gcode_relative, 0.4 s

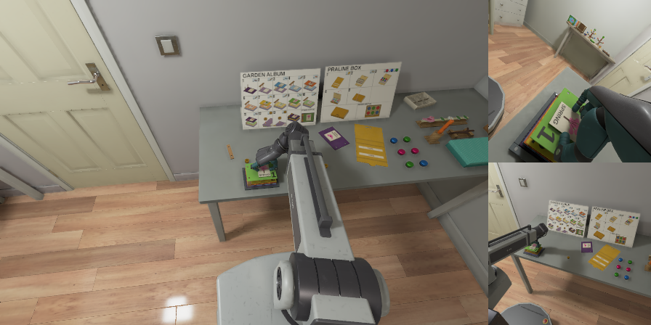R 530 11 57, -5 1 -100, -1 100 1, 20, tips 17 20 106, 16 77 105, 7 33 70, -8 28 64, -17 31 57. Base. Camera 25 162 864, 57 -7 -82, -12 -99 0

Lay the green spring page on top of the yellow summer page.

G91 G1 X0.4 Y0.1 Z-5.8 A0.0 B0.0 C0.0 S5.5
